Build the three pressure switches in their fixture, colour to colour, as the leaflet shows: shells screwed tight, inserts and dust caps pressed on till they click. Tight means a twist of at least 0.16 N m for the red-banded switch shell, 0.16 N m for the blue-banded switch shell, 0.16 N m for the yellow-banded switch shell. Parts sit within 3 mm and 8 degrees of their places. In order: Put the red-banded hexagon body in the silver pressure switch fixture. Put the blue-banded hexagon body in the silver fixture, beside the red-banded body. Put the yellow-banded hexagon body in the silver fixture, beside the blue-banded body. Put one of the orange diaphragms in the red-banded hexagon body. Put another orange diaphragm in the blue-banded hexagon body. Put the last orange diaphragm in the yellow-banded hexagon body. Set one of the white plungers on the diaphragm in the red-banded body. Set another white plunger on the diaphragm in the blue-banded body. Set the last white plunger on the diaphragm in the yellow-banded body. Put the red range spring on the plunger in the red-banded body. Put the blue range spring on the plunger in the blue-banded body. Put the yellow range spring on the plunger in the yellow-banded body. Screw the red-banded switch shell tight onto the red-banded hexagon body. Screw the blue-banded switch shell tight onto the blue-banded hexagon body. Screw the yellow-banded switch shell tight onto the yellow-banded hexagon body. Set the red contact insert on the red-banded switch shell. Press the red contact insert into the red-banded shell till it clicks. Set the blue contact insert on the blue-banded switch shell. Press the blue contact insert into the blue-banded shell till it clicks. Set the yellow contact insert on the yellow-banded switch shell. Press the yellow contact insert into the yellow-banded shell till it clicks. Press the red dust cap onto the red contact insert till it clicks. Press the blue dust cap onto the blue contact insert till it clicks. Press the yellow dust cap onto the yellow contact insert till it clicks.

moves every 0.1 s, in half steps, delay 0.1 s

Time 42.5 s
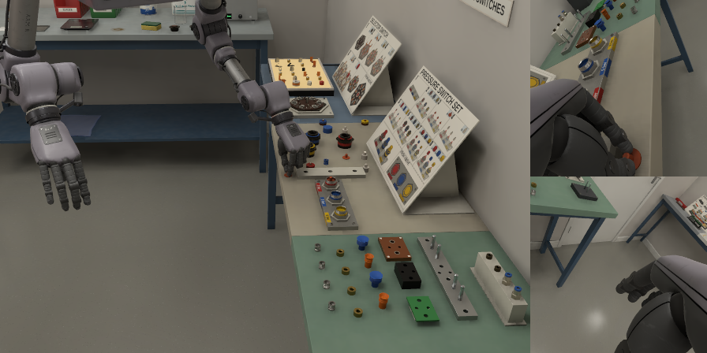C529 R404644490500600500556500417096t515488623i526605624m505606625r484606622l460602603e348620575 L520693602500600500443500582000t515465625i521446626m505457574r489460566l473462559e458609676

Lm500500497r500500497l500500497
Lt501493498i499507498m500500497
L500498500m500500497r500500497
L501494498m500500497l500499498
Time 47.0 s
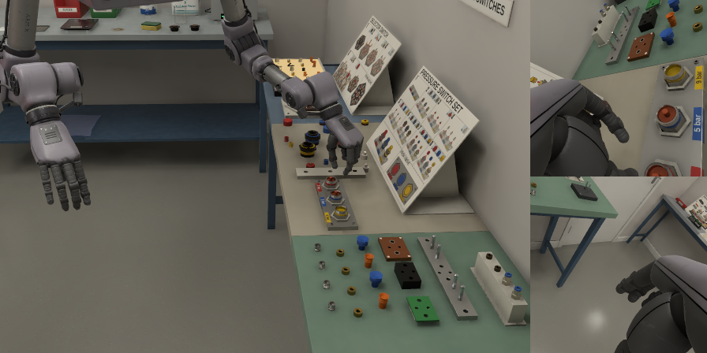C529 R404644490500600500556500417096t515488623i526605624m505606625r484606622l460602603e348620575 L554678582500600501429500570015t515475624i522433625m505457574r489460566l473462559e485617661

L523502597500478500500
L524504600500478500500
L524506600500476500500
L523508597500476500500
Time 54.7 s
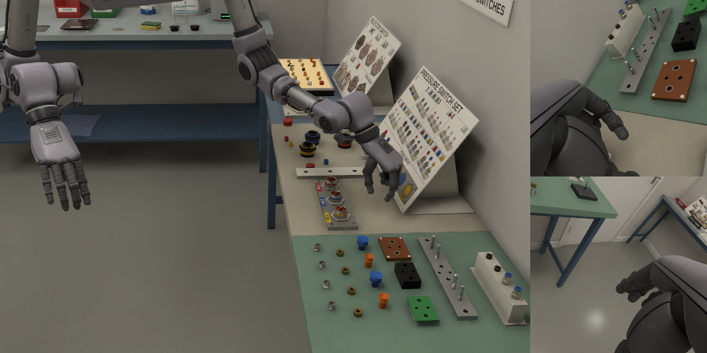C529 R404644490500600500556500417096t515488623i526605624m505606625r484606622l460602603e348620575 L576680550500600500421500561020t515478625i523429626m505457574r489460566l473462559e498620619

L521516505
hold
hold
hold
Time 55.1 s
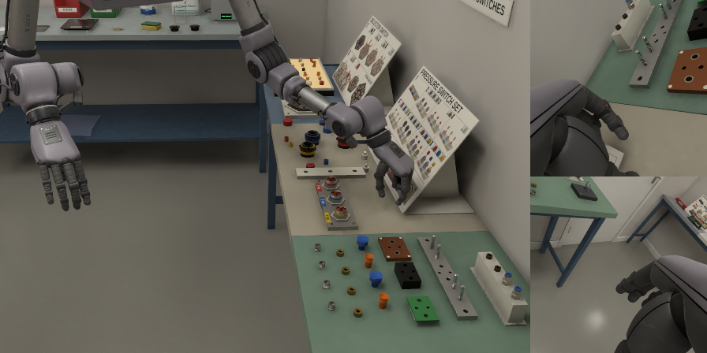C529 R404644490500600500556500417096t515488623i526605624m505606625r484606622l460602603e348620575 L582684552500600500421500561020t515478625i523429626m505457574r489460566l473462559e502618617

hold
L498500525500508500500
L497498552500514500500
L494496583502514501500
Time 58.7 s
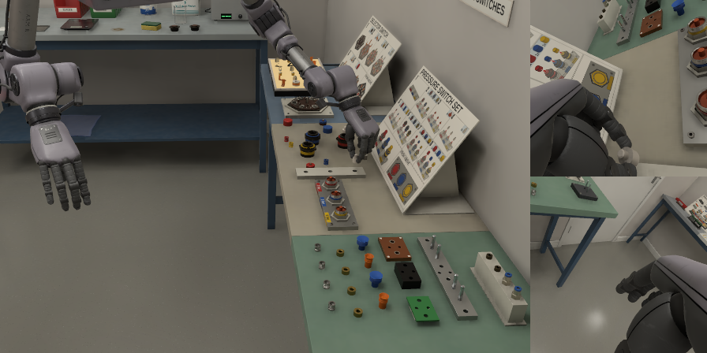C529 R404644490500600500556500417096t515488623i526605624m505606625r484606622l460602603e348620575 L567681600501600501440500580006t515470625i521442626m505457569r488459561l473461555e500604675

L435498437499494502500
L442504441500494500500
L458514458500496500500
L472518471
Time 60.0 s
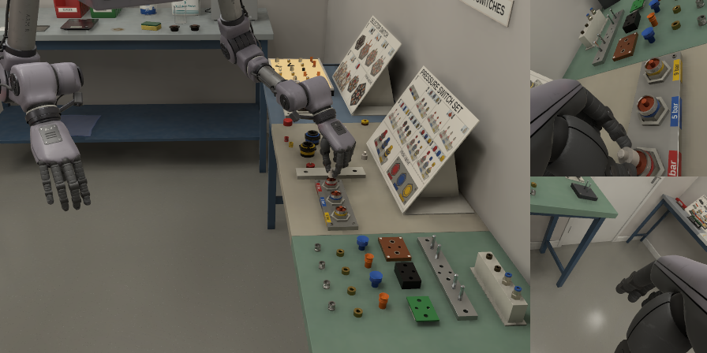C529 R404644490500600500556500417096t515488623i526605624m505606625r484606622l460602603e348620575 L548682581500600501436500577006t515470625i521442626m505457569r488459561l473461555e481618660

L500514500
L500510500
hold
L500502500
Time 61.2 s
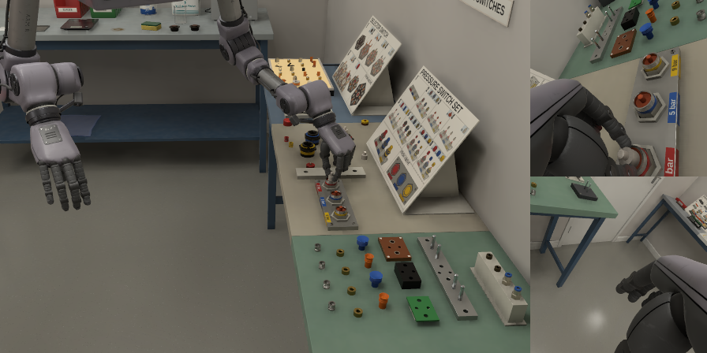C529 R404644490500600500556500417096t515488623i526605624m505606625r484606622l460602603e348620575 L548685581500600501435500576008t514471625i522441626m505457569r488459561l473461555e480619659

L500476500t500503500i500497500
L503456503500494500500t501506500i501492500m500500502r500500502l500500501
L515458522500468500500t500508500i501489500m500500503r500501503l500501503
L527474543500442500500t500506500m500500504r500501504l500501504
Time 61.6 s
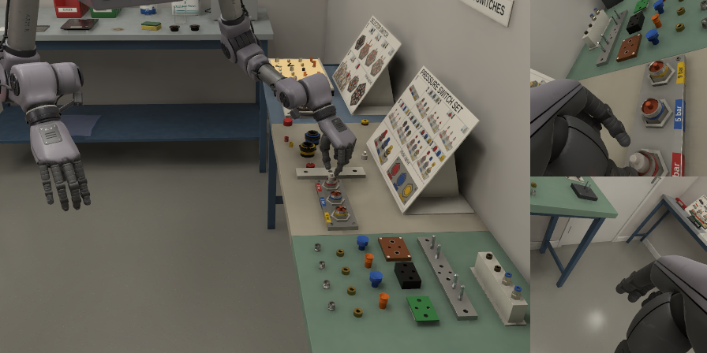C529 R404644490500600500556500417096t515488623i526605624m505606625r484606622l460602603e348620575 L549679582500600500432500573014t515475625i522435626m505457570r489459562l473462555e481618661

L533486556500428500500t500502500m500500503r500501503
L537494564500424500500m500500502l500500502
L541500565501424498500r500500501
L541504565503424499500m500500501r500500501
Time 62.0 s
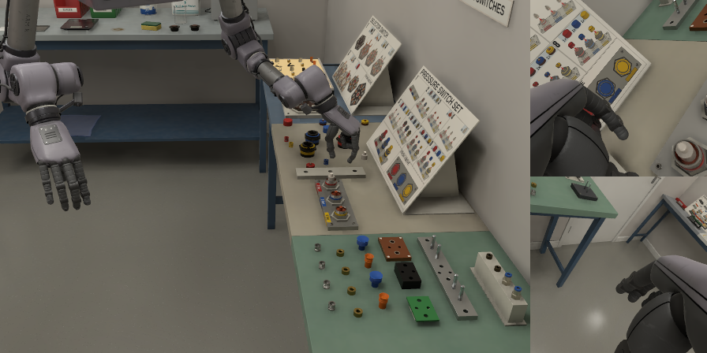C529 R404644490500600500556500417096t515488623i526605624m505606625r484606622l460602603e348620575 L556676594499600500404499529021t515479625i523429626m505457573r489460565l473462559e482616664

L541506565503422499500
L541504565501424498500
L540506567500424500500
L542510568502422501500
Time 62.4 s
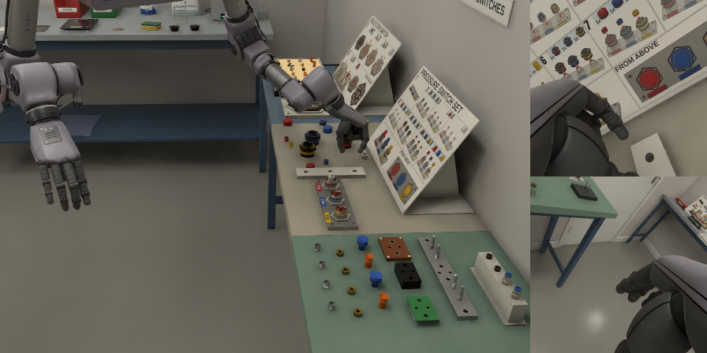C529 R404644490500600500556500417096t515488623i526605624m505606625r484606622l460602603e348620575 L565677608500600499404499473021t515479625i523429626m505457574r489460566l473462559e486615664

L541512565502424501500
L539512565503424499500
L538514562503424499500
L534516554502422501500
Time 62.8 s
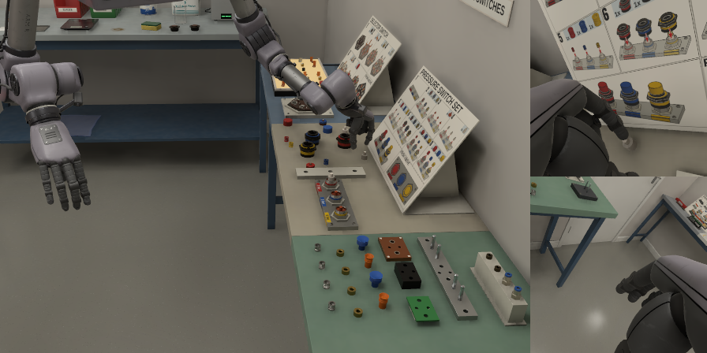C529 R404644490500600500556500417096t515488623i526605624m505606625r484606622l460602603e348620575 L573679622500600499433499426021t515479625i523429626m505457574r489460566l473462559e495614660

L527520543502428501500
L518522532502442501500
L510516519502466501500
L504504506502488501500
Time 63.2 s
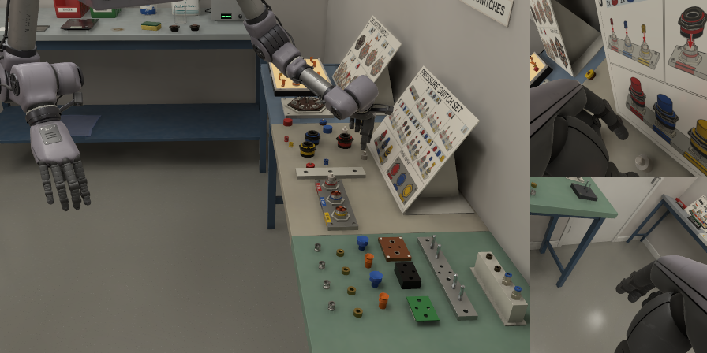C529 R404644490500600500556500417096t515488623i526605624m505606625r484606622l460602603e348620575 L578684631500600499474499403021t515479625i523429626m505457574r489460566l473462559e505614652

hold
hold
L498516499t500497500i500503500
L497530501t500494500i499506500
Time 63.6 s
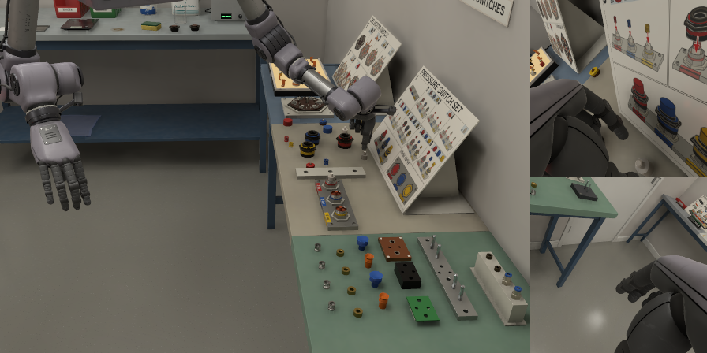C529 R404644490500600500556500417096t515488623i526605624m505606625r484606622l460602603e348620575 L578684631500600500477500403021t515479625i523429626m505457574r489460566l473462559e506614650

L497534501t500494500
L500532500t500494500i499506500
L498528499t500495500i499506500
L498520499t500495500i499506500
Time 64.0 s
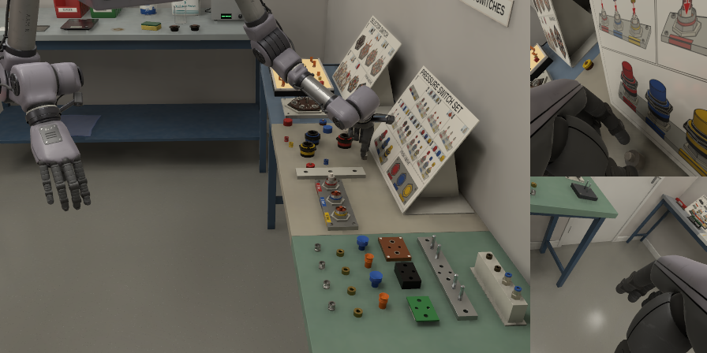C529 R404644490500600500556500417096t515488623i526605624m505606625r484606622l460602603e348620575 L578691631499600500477500403011t515472625i522436626m505457574r489460566l473462559e505615646

L500510500t500495500i499507500
L500504500t500495500i499507500
Lt501496499i500505498
Lt501495498i500505497m500500497r500500497l500500498
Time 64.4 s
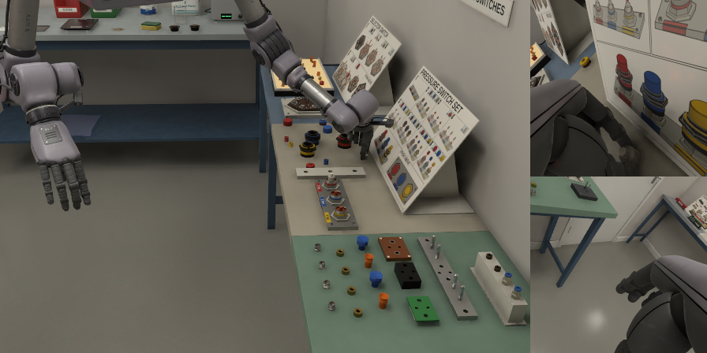C529 R404644490500600500556500417096t515488623i526605624m505606625r484606622l460602603e348620575 L578693631500600500476500403005t514469625i522440627m505457574r489460566l473462559e505616644

L499498497500504500500
L496482488500522500500m500500497r500500497l500500497
L488464473500542500500m500500497r500499498
L477458450500556500500
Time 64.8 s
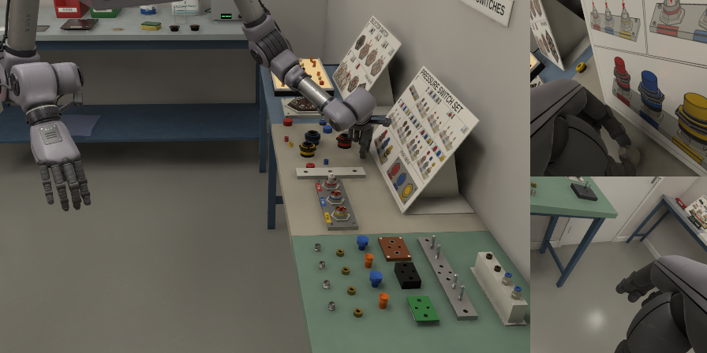C529 R404644490500600500556500417096t515488623i526605624m505606625r484606622l460602603e348620575 L577691629500600500466500406005t515468624i522440625m505457571r489460563l473462557e503616646

L467460425500562500500
L462466408498562499500m500500499r500500498l500499499
L460472403498564499500
L457476400500566500500
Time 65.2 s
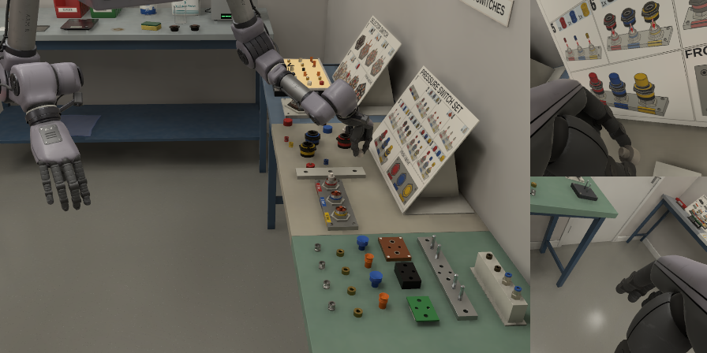C529 R404644490500600500556500417096t515488623i526605624m505606625r484606622l460602603e348620575 L570682613500600500428500431005t515468624i522440625m505457569r489459561l473462556e494618651

L457480400500564500500
L459482401499562502500
L457486398497564501500
L459490401498564499500
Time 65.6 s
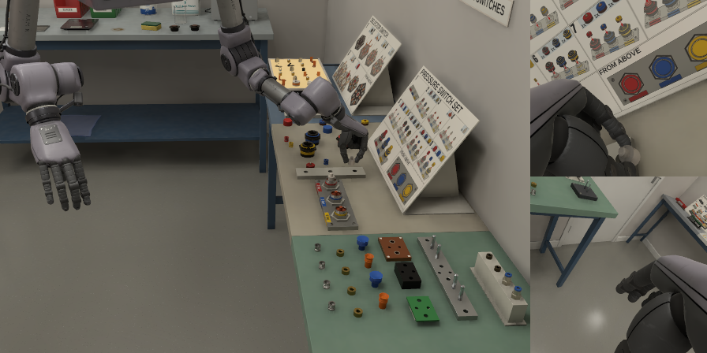C529 R404644490500600500556500417096t515488623i526605624m505606625r484606622l460602603e349620575 L561678591499600501404500472005t515468624i522440625m505457569r489459560l473461555e482622645

L458494402498564499500
L460500403498564499500
L465510413497562501500
L472520435499554502500
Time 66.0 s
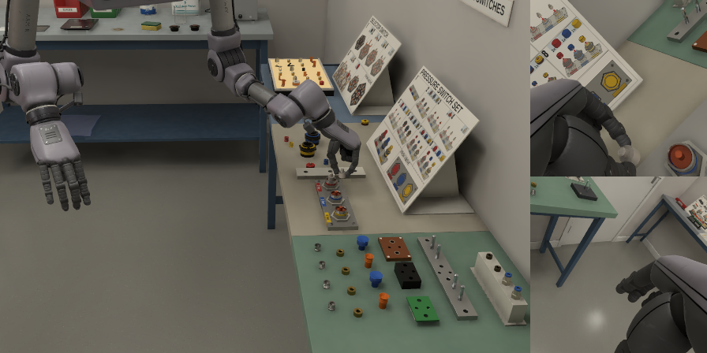C529 R404644490500600500556500417096t515488623i526605624m505606625r484606622l460602603e349620575 L553677573500600501401500514005t515468624i522440625m505457569r489459560l473461555e473625636

L483526458497542501500
L491520482497522501500
hold
hold
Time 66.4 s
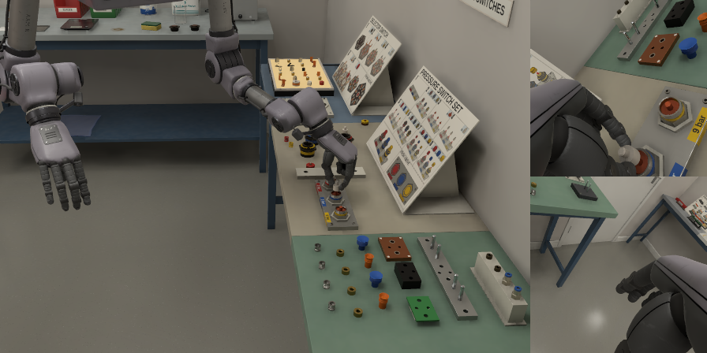C529 R404644490500600500556500417096t515488623i526605624m505606625r484606622l460602603e349620575 L549681563500600501410500543005t515468624i522440625m505457569r489459560l473461555e472625632

hold
L502508501
L500516500
L500518500
L500514500
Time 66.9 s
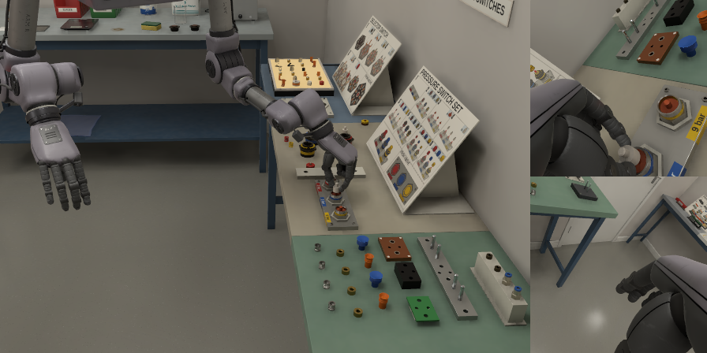C529 R404644490500600500556500417096t515488623i526605624m505606625r484606622l460602603e348620575 L549682563500600500410500543005t515468624i522440625m505457569r489459560l473461555e472625632

hold
hold
hold
hold
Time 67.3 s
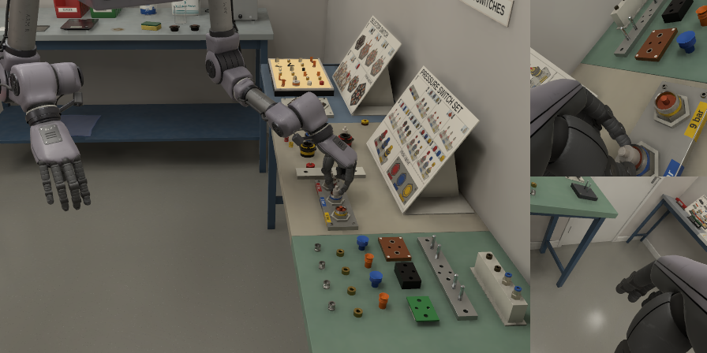C529 R404644490500600500556500417096t515488623i526605624m505606625r484606622l460602603e348620575 L549685563500600500410500543005t515468624i522440625m505457569r489459560l473461555e472625632

Lt501498500i500502500
L500500500500498500500t501500500i500501500
L500500500500500500500t500501500i500499500
L500502500500504500500
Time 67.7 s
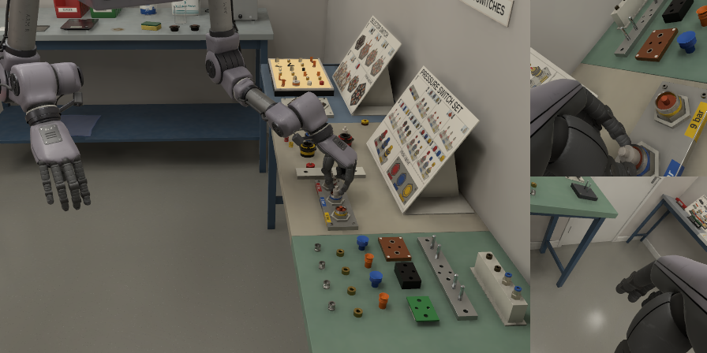C529 R404644490500600500556500417096t515488623i526605624m505606625r484606622l460602603e348620575 L549685563500600500410500543006t515469625i522440626m505457569r489459560l473461555e472625632

L500500500500502500500t500501500i500499500
L500496500t500501500i500499500
L500476500t500505500i501495500
L502458507500498500500t500508500i501491500m500500503r500500503l500501502
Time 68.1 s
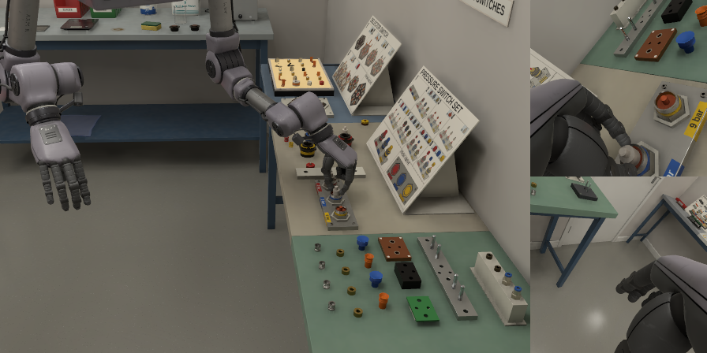C529 R404644490500600500556500417096t515488623i526605624m505606625r484606622l460602603e348620575 L549684563500600500410500544008t515470625i522439626m505457569r489459560l473461555e472625632

L508460539500488500500i501491500m500500504r500501504l500501503
L513474572500478500500m500500504r500501505l500501503
L515486595500472500500m500500503l500500502
L519494602500470500500l500500502
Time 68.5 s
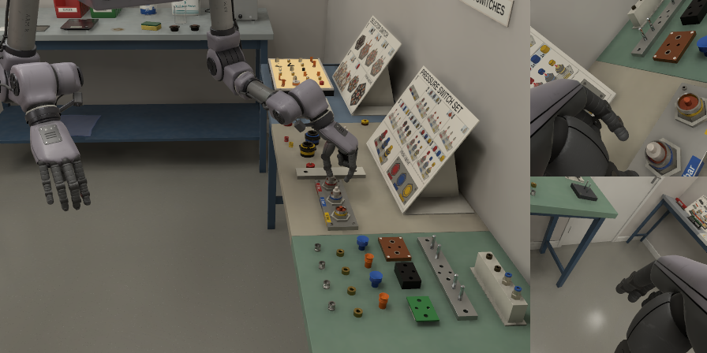C529 R404644490500600500556500417096t515488623i526605624m505606625r484606622l460602603e348620575 L550677568500600500408500538019t515477625i523430626m505457572r489460563l473462557e473624640

L520498605502472501500l500500501
L519500602502472501500
L519500602500472500500
L518502604500472500500
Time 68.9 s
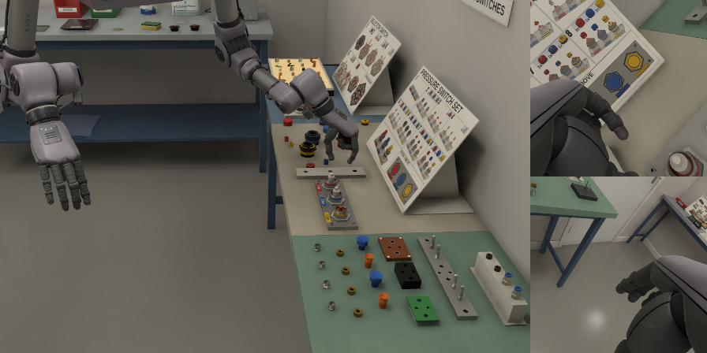C529 R404644490500600500556500417096t515488623i526605624m505606625r484606622l460602603e348620575 L555676593500600500401499515021t515478625i523429626m505457574r489460566l473462559e478619659

L518502606503472499500
L517504602502472501500
L519504602500472500500
L520504605500472500500
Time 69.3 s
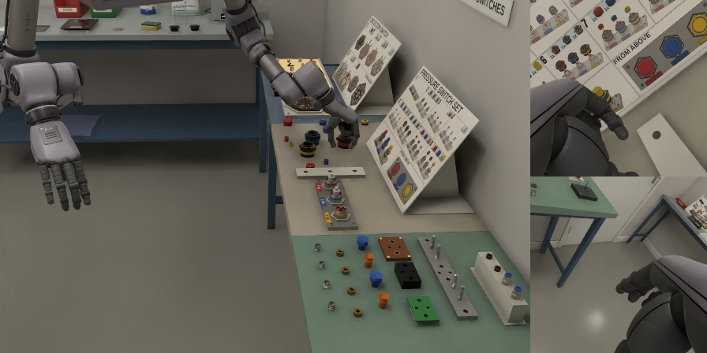C529 R404644490500600500556500417096t515488623i526605624m505606625r484606622l460602603e348620575 L558677615499600500400499494021t515478625i523429626m505457574r489460566l473462559e485608677

L518504604500472500500
L518506604500470500500
L519508602502472501500
L519508602502472501500
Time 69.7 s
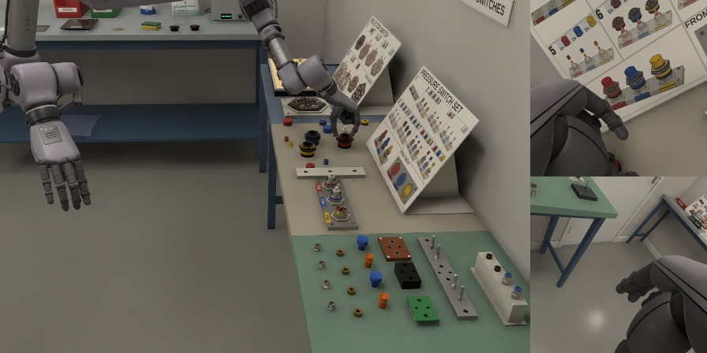C529 R404644490500600500556500417096t515488623i526605624m505606625r484606622l460602603e348620575 L562678638499600500404499472021t515478625i523429626m505457574r489460566l473462559e495592691

L519508602500472500500
L517510602500472500500
L518512600503472499500
L518514593503472499500
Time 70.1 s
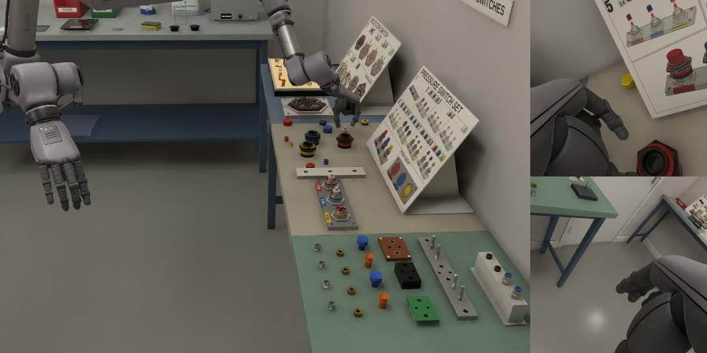C529 R404644490500600500556500417096t515488623i526605624m505606625r484606622l460602603e348620575 L566680661499600500412499453021t515478625i523429626m505457574r489460566l473462559e503579696

L514518579500474500500
L509518558500478500500
L504514531500486500500
L500506511
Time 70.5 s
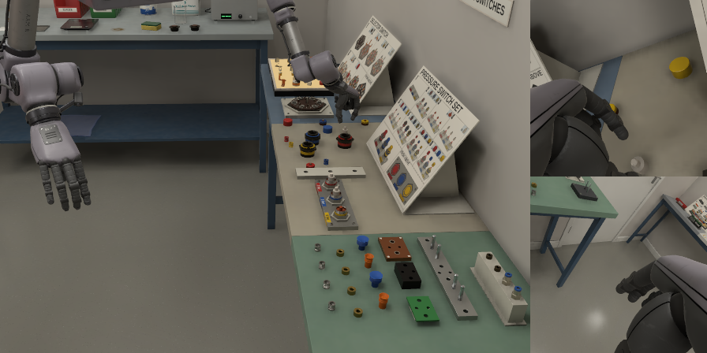C529 R404644490500600500556500417096t515488623i526605624m505606625r484606622l460602603e348620575 L569683678500600500422499437021t515478625i523429626m505457574r489460566l473462559e504576697

hold
hold
L501514498t500496500i499504500
L499528497t500494500i499505500
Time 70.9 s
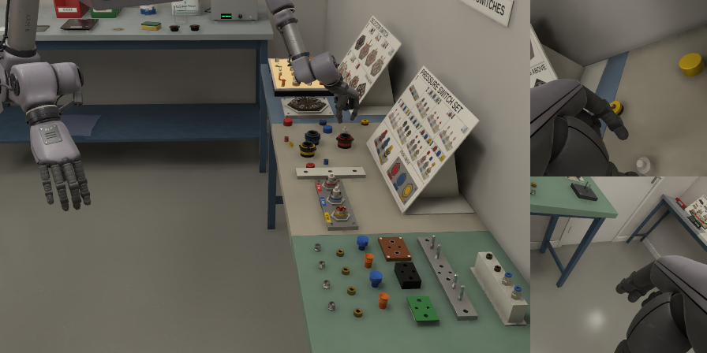C529 R404644490500600500556500417096t515488623i526605624m505606625r484606622l460602603e348620575 L569684679500600500424500436021t515478625i523429626m505457574r489460566l473462559e504577697

L496534499i499505500
L498532499t500495500i499506500
L500526500t500495500i499506500
L500520500t500495500i499506500
